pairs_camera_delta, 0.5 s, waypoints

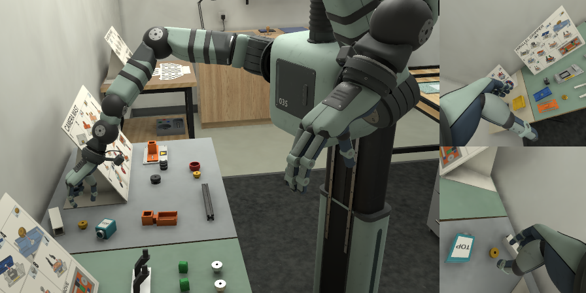R -373 149 1192, 5 90 43, -83 28 -48, 23, tips 12 15 104, 13 64 105, 5 36 63, -8 34 56. L 133 31 566, 3 91 42, 87 -23 43, 81, tips 13 10 103, 18 -89 104, 3 -89 105, -11 -90 102. Base. Camera 710, -3 -91 -42

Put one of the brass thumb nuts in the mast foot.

R: position x=-11 y=+29 z=+5 rotation rx=-0.7 ry=-1.2 rz=+1.1 thumb thumb_x=+0 thumb_y=+0 thumb_z=+0 middle middle_x=+0 middle_y=+0 middle_z=+0 ring ring_x=+0 ring_y=+0 ring_z=+0 | L: position x=+1 y=-1 z=+1 | base forward=+0 left=+0 turn_left=+0.0
